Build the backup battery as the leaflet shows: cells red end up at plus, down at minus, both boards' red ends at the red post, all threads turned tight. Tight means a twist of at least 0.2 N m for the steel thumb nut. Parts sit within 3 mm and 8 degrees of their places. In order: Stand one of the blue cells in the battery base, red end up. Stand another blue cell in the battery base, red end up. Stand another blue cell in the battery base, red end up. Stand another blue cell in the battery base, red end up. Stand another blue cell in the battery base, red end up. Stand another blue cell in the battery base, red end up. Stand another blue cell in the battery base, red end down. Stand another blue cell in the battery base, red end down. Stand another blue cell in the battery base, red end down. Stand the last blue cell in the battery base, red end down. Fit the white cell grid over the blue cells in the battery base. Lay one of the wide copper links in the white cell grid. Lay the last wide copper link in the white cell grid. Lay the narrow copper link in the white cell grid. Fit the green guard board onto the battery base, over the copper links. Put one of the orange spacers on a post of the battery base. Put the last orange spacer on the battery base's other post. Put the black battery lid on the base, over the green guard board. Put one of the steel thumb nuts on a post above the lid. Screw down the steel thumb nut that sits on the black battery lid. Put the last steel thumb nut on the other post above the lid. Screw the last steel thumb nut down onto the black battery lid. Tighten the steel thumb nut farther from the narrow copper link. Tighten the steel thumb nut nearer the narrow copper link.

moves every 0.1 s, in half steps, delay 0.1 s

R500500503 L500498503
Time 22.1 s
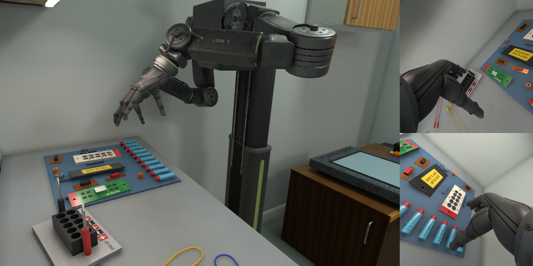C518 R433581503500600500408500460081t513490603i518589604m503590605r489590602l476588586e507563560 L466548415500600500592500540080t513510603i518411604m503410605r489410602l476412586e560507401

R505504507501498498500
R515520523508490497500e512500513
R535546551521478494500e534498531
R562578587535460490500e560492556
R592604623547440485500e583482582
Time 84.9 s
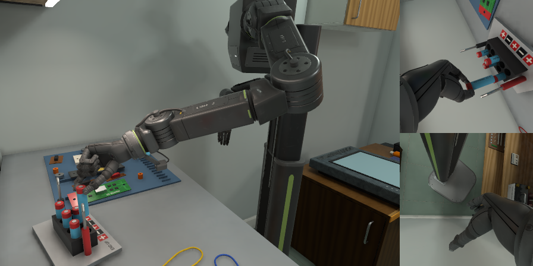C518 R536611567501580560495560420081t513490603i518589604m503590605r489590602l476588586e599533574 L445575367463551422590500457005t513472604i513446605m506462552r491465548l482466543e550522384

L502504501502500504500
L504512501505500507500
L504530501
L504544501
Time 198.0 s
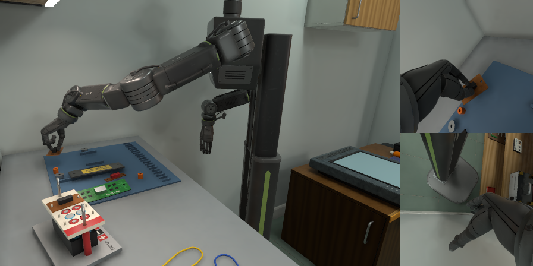C518 R515626573501580560495560420081t513490603i518589604m503590605r489590602l476588586e579548580 L378594464498600500596502527001t512470605i513451605m505463559r492466553l483467547e462536431

L578458378501540498500
L577458379500540497500t502486495i502513495m500500497r500500498l500500498e588452373
L577458379500540497500e590444385
L577458379500540497500m500500498r500500498l500499498e591440399
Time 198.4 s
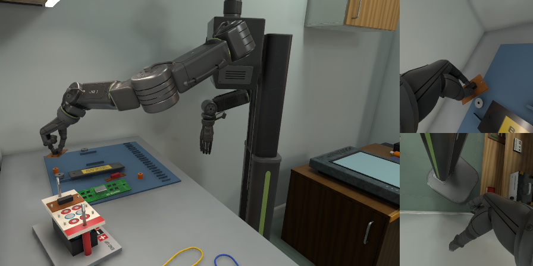C518 R515626573501580560495560420081t513490603i518589604m503590605r489590602l476588586e579548580 L390588444499600500600501505000t512470605i513450606m505463556r492466550l482467545e476531408

L577458376501540498500
L577458376501540498500m500499498r500499498
L577458376501540498500
L577460379500540500500
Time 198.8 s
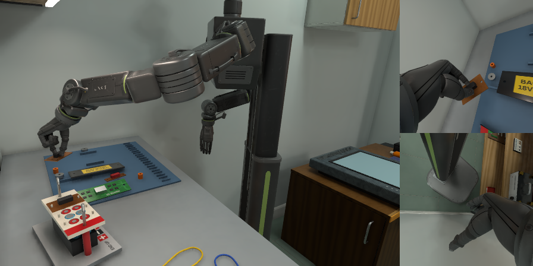C518 R515626573501580560495560420081t513490603i518589604m503590605r489590602l476588586e579548580 L403582425500600500599500483001t512470605i513450606m505462554r492466548l482466544e491522393

L577462376500540500500
L577468376500540500500
L577470376500540500500
L577476376500540500500
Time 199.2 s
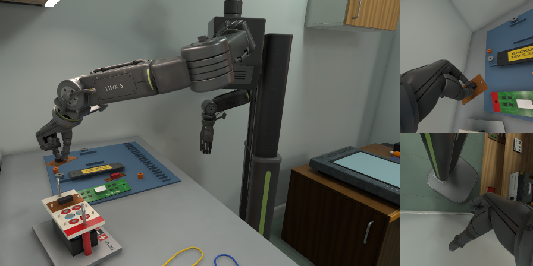C518 R515626573501580560495560420081t513490603i518589604m503590605r489590602l476588586e579548580 L415576405500600500593500462001t512470605i513450606m505462553r492465548l482466544e505515385

L578482375500540500500
L577488373500540500500
L576498378500540500500
L568520390500538500500
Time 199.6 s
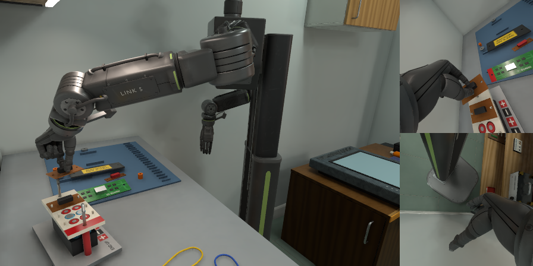C518 R515626573501580560495560420081t513490603i518589604m503590605r489590602l476588586e579548580 L427574385500600500582500443001t512470605i513450606m505462553r492465548l482466544e514511383

L558544408500532500500
L542562436500522500500
L526566464
L511548484
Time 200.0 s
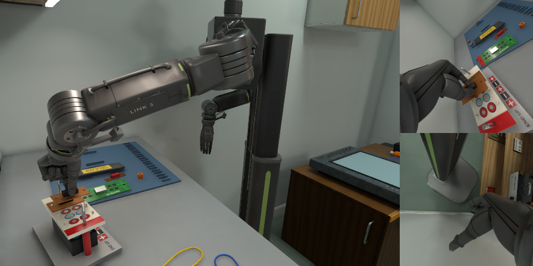C518 R515626573501580560495560420081t513490603i518589604m503590605r489590602l476588586e579548580 L436581371500600501571501430001t512470605i513450606m505462553r492465548l482466544e514513383

L505524497498502499500
hold
hold
hold
hold
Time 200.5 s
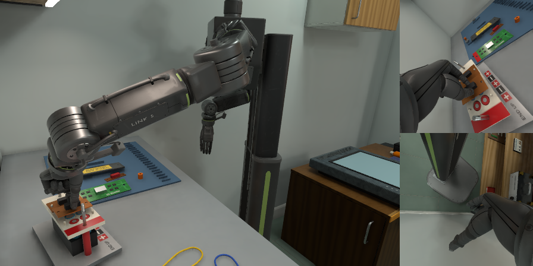C518 R515626573501580560495560420081t513490603i518589604m503590605r489590602l476588586e579548580 L437586370500600500570500429001t512470605i513450606m505462553r492465548l482466544e512516384

hold
hold
L499498504
hold
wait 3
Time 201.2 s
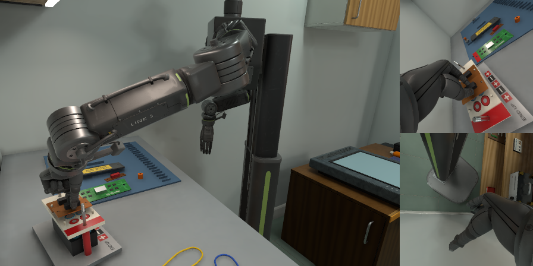C518 R515626573501580560495560420081t513490603i518589604m503590605r489590602l476588586e579548580 L437586370500600500570500429001t512470605i513450606m505462553r492465548l482466544e512516384

L502498501505496504500
L502498501508492507500
L503498500508492507500
L502498501
hold
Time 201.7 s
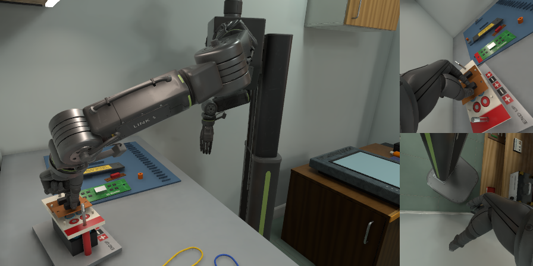C518 R515626573501580560495560420081t513490603i518589604m503590605r489590602l476588586e579548580 L437586370498600503572504431001t512470605i513450606m505462553r492465548l482466544e513516384

hold
hold
L502500501t503486495r500499499l500499499
hold
L502506501
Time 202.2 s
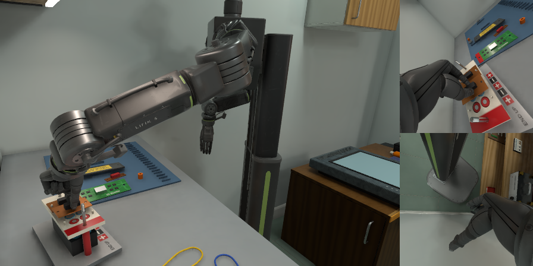C518 R515626573501580560495560420081t513490603i518589604m503590605r489590602l476588586e579548580 L437586370497600504573505432001t512470605i513450606m505462553r492465548l482466543e513516384

L502510501
L500512503
L500510503
L500506503
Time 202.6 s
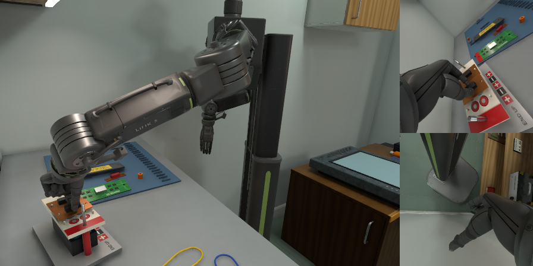C518 R515626573501580560495560420081t513490603i518589604m503590605r489590602l476588586e579548580 L437587370497600504573505432001t513470605i513450606m505462553r492465547l482465543e512517384

hold
L502500501
hold
hold
Lt501490497i502510497r500499500
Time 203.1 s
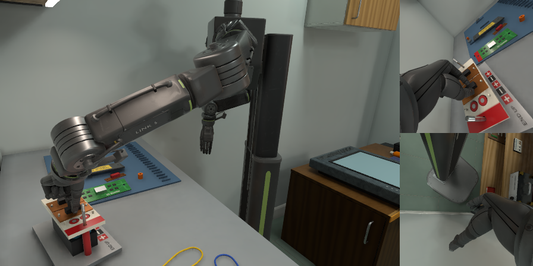C518 R515626573501580560495560420081t513490603i518589604m503590605r489590602l476588586e579548580 L437588370497600504573505432001t513470605i513450606m505462553r492464547l482465543e512517384

L500498503t500497499i500504499r500499500
Lt500501500i500499500r500501500
Lt500501500i500499500r500501500
Lt501502500i500498500
L502494501t500502500i499498500
L500472503t500504500i499497500
L501446508m500500501
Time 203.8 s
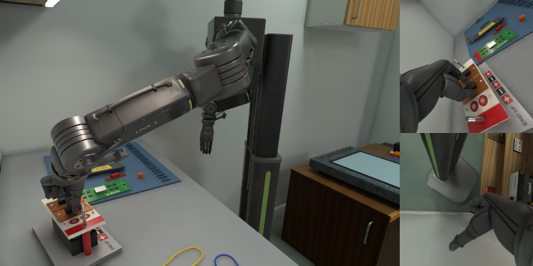C518 R515626573501580560495560420081t513490603i518589604m503590605r489590602l476588586e579548580 L437588370497600504573505432005t513473605i513448606m505462553r492465547l482465543e512517384

L501426530499500502500i500499500m500499503r500502502l500501501
L502420557496500505500m500501505r500501505l500502504
L502438593493500505500m500503505l500501503
L504464622491500508500m500501505r500500503l501501505
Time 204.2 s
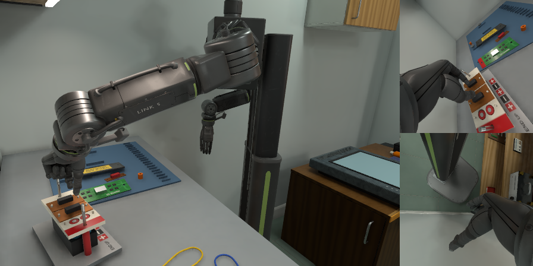C518 R515626573501580560495560420081t513490603i518589604m503590605r489590602l476588586e579548580 L437577374496600502573504432009t513475605i513446606m505462557r492466550l482467545e517511382

L502488642491502508500m500500504r500500502
L503504650489502509500r500500502l501500503
L502518652489502509500m500500502
L503528650489500509500r500500502l500500501
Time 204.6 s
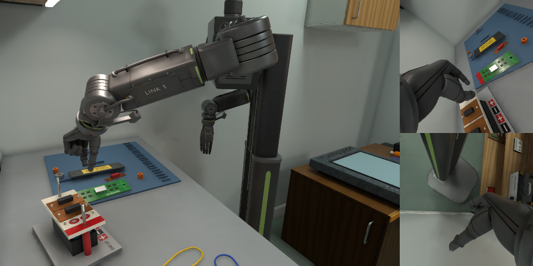C518 R515626573501580560495560420081t513490603i518589604m503590605r489590602l476588586e579548580 L437575396492600495573502431008t513475605i513446606m506463561r492466553l482467549e524505381

L502538649489500509500l500500501
L503544647491502508500t500499500
L501550646492502509500r500500501e454544508
L500554642491502511500
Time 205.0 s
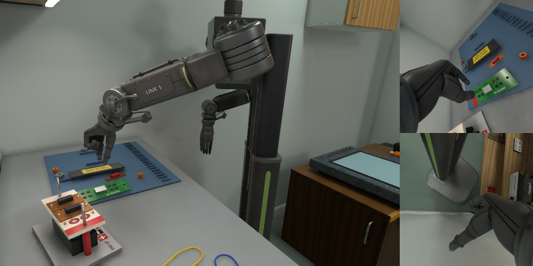C518 R515626573501580560495560420081t513490603i518589604m503590605r489590602l476588586e579548580 L437582418488599489572501431008t513475605i513446606m506464562r492466555l482467550e522508382

L499558636491500511500
L500562626491500511500
L501564601493500508500
L501560572495500506500
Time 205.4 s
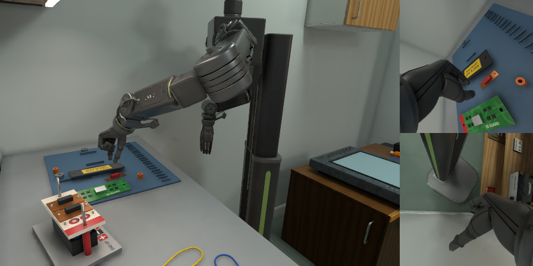C518 R515626573501580560495560420081t513490603i518589604m503590605r489590602l476588586e579548580 L437591440483597484572501431007t513475605i513446606m506464562r492466555l482467550e512518384

L502544541
hold
hold
hold
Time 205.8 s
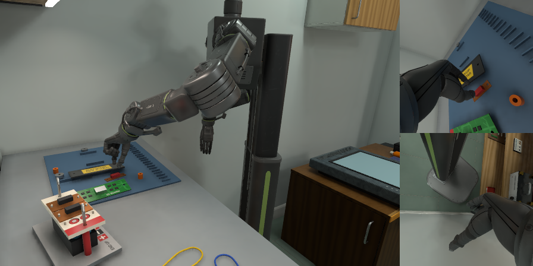C518 R515626573501580560495560420081t513490603i518589604m503590605r489590602l476588586e579548580 L437598446482597482572501431007t513475605i513446606m506464562r492466555l482467550e508527388

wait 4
L500500500
hold
hold
hold
L502516501t500502500i500499500
L502534501t500503500i500498500
L502546501
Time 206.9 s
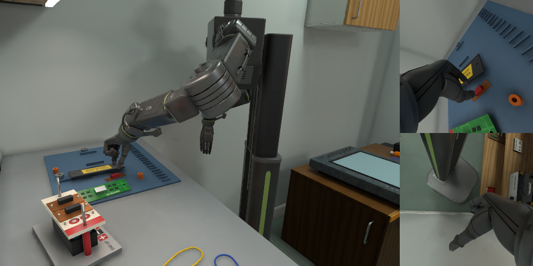C518 R515626573501580560495560420081t513490603i518589604m503590605r489590602l476588586e579548580 L437600446482597482572501431008t513475605i513445606m506464562r492466555l482467550e508527388

L502546501
L502532501
L502518501
hold
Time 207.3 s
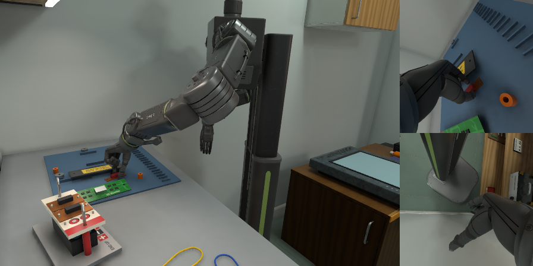C518 R515626573501580560495560420081t513490603i518589604m503590605r489590602l476588586e579548580 L437606446482597482572501430011t513477605i513444606m506464562r492466555l482467550e507531389

hold
hold
Lt500495500i500505500
L500500503t500493500i501507500
Li501508500
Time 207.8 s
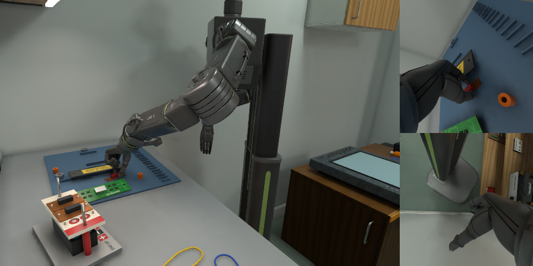C518 R515626573501580560495560420081t513490603i518589604m503590605r489590602l476588586e579548580 L437607446482597482572501431008t513476605i513446606m506464562r492466555l482467550e507531390

Lt500494499i501508499
L500500500t500498499i500505499
Lt501493498i501507498r500500499
Lt501488496i502511495m500500498r500500498l500500498
L501494498t501485495i502514494m500500497r500500497
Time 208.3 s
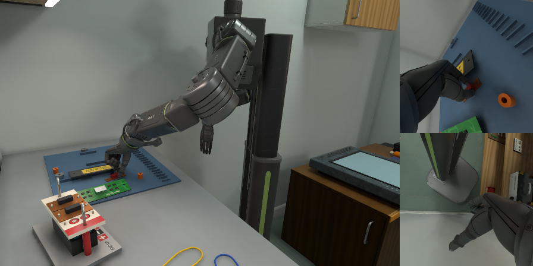C518 R515626573501580560495560420081t513490603i518589604m503590605r489590602l476588586e579548580 L437607446482597482572501431002t513472605i513451606m506464562r492466555l482467550e507531390

L501472496i502513495
L503444487m500500497r500500498l501500498
L504422464r500500498
L506414437m500500497r500500498l501500498
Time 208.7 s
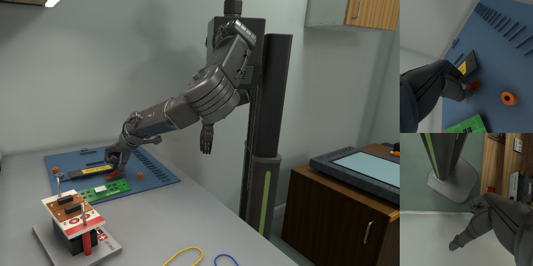C518 R515626573501580560495560420081t513490603i518589604m503590605r489590602l476588586e579548580 L437604445481597482572501431001t512471604i513451606m506463559r492466552l482467548e508529389

L509418410
L510424393m500500497r500500498l500500498
L511432380500502500500
L512434376
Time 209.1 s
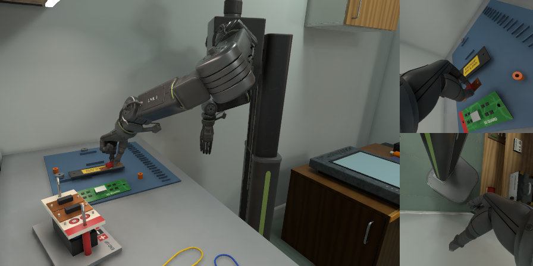C518 R515626573501580560495560420081t513490603i518589604m503590605r489590602l476588586e579548580 L438591433482597482572501430001t512471604i513451606m506463556r492466550l483467546e515516383

L511438373i502514495m500499498r499499498l500499498
L511442373
L511448370
L510454369498500499500
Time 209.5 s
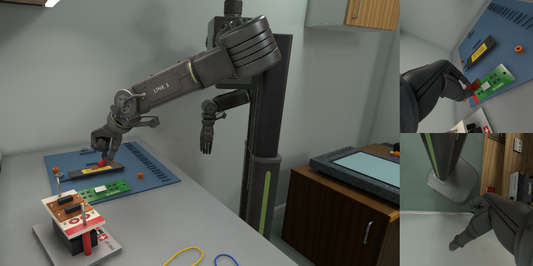C518 R515626573501580560495560420081t513490603i518589604m503590605r489590602l476588586e579548580 L440581413481597482571501430001t512471604i513452606m506462553r492466548l482466544e525505381

L509464366
L511472364498502499500t502487496r500499499l500499499
L512484363500502500500
L512498366
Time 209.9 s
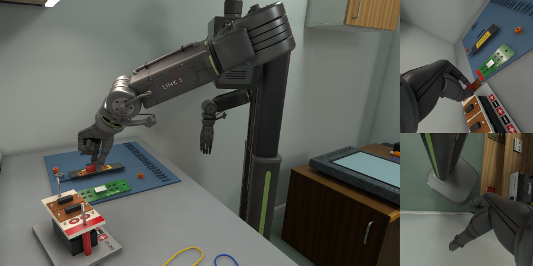C518 R515626573501580560495560420081t513490603i518589604m503590605r489590602l476588586e579548580 L442575391482597482571500430001t512471604i513452606m506462553r491466548l482466543e531500381

L511522380
L509546400
L508562433
L504564461
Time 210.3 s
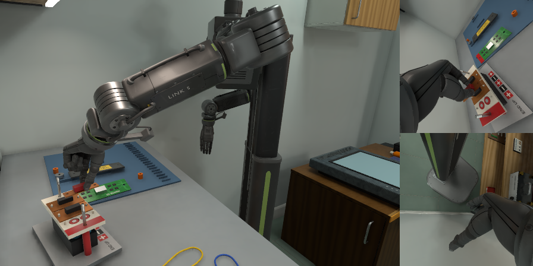C518 R515626573501580560495560420081t513490603i518589604m503590605r489590602l476588586e579548580 L444576372482597483571501429001t512471605i513452606m506462553r492465547l482465542e529502381

L502546486497500500500
hold
L502508501
hold
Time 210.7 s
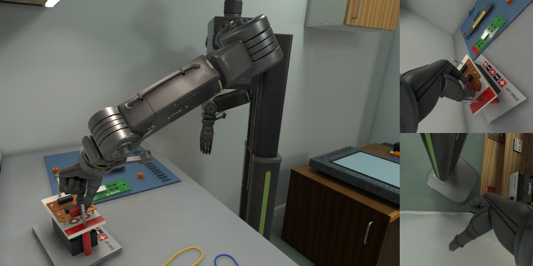C518 R515626573501580560495560420081t513490603i518589604m503590605r489590602l476588586e579548580 L444585365482597483571501429001t512471605i513452606m506462553r492465547l482465542e525506381

hold
hold
L499502504502498504500
L499504507502494510500
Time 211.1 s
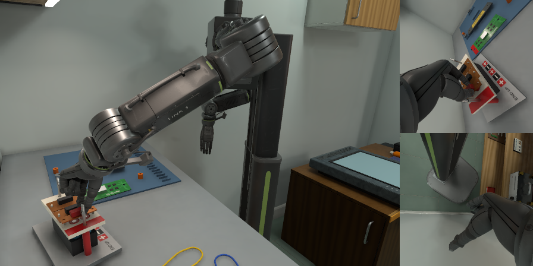C518 R515626573501580560495560420081t513490603i518589604m503590605r489590602l476588586e579548580 L444586365482597482571500429001t512471605i513452606m506462553r492465547l482465542e525506381

hold
L500502506
L500506503
L500510503
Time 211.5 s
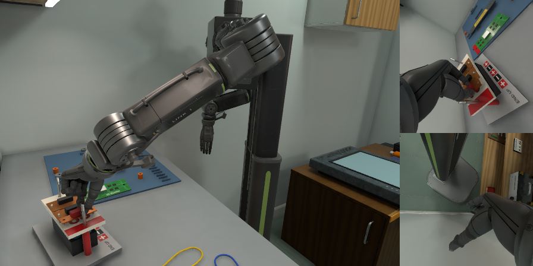C518 R515626573501580560495560420081t513490603i518589604m503590605r489590602l476588586e579548580 L444586366478596482572504431001t512471605i513452606m506462553r492465547l482465542e526506381

L499512502
L500512503
hold
hold
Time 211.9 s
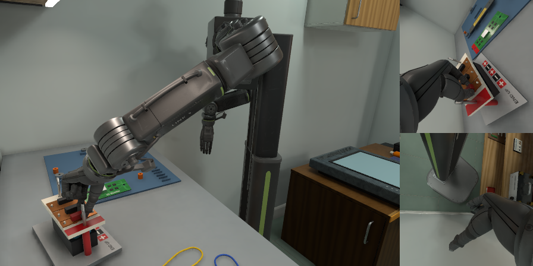C518 R515626573501580560495560420081t513490603i518589604m503590605r489590602l476588586e579548580 L444588366478596482572504431002t512471605i513452606m506462553r492465547l482465542e525507381

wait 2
Lt502489497i502510497r500499500
Lt501496499i501503499
Lt500501500i500499500r500501500
L499500502t500501500r500501500
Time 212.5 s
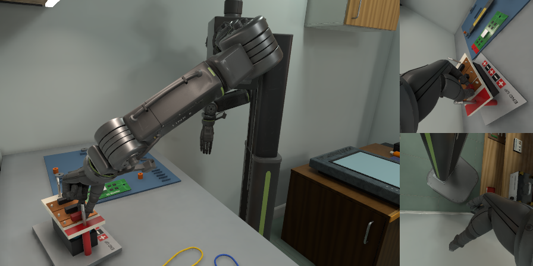C518 R515626573501580560495560420081t513490603i518589604m503590605r489590602l476588586e579548580 L444588366478596482572504431002t512472605i513452606m506462553r492464547l482465542e525507381

Lt500502500i499498500
L499496502t500502500i499497500
L499482502t500503500i499495500
L499464502i499494500
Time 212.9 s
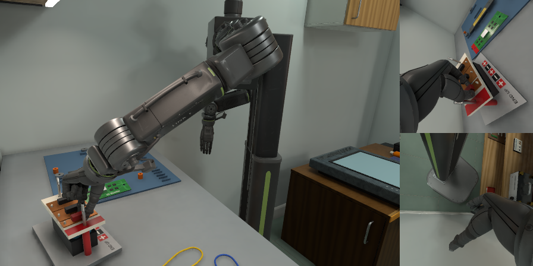C518 R515626573501580560495560420081t513490603i518589604m503590605r489590602l476588586e579548580 L444589366478596482572504431005t512475605i513451605m506462553r492465547l482465542e525507381

L500442503t500501500i499495500m500500501r500500501l500500501
L500430503t501499500i500498500m500499503r500501503l500501503
L502432501m500501505r500499505l500502505
L502444501i500501500m500501503r500501505l500501503
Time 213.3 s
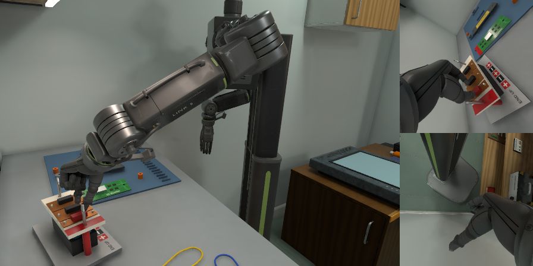C518 R515626573501580560495560420081t513490603i518589604m503590605r489590602l476588586e579548580 L444581366478596482572504431010t512476605i512445605m506462554r492466548l482465543e528503381

L500464503m499501505
Lm499500504r500500502l501501502
Lm500500504r500500502l501501503
Lm500500502
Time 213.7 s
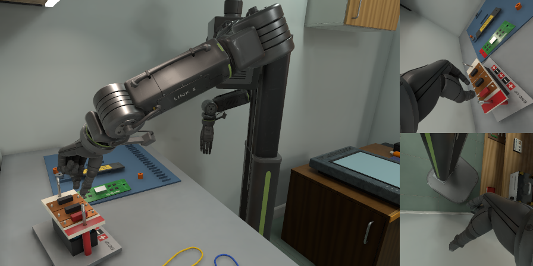C518 R515626573501580560495560420081t513490603i518589604m503590605r489590602l476588586e579548580 L444574366478596482572504431008t513475605i513446606m505463560r492466553l482467547e530501381

Lm500500502r500500502
Ll500500501
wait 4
L500498503t500501500i500499500
Lt499508501i500490501m500499509
Lt499521502i502478502m499492527
Lt500530500i504471500m498468540
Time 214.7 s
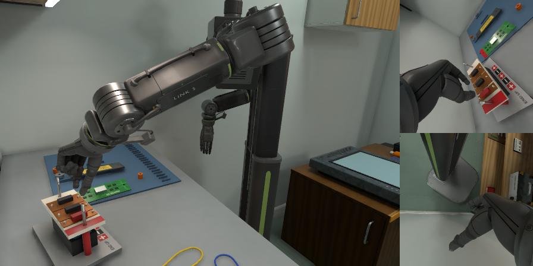C518 R515626573501580560495560420081t513490603i518589604m503590605r489590602l476588586e579548580 L444574366478596482572504431010t513477605i513444606m505463564r492466555l482467550e530501381

Lt501528497i504476498m499451533
Li506485496m501460516
Li504493498m502474502
Lt500503499m501489499
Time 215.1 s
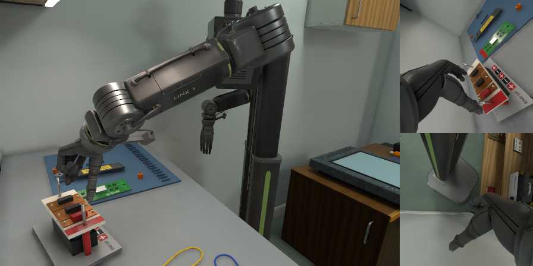C518 R515626573501580560495560420081t513490603i518589604m503590605r489590602l476588586e579548580 L444574366478596482572504431077t513508604i517414605m504421606r492466555l482467550e530501381

hold
L498498514503500500500t500495501i500510501m500508500
L493498533507504498500t500489501i500512501m500512500
L488500561511506496500t500484501i500512500m500512500
